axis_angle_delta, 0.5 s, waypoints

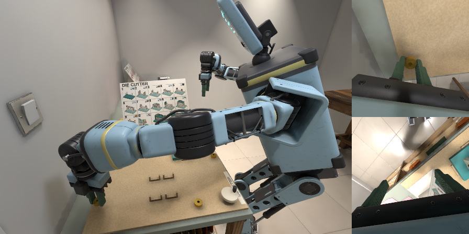R 383 -202 1041, 0 0 -100, 0 100 0, 110. L 569 573 890, 0 0 -100, -99 -13 0, 25. Base. Camera 188 816 1359, 33 -84 -43, -93 -36 -3

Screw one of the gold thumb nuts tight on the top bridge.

right position: 0.0 0.0 0.0
left position: -1.3 -2.6 11.9; rotation: -0.16 0.08 -0.98 2.5; gripper: 1.3
base: 0.0 0.0 0.0
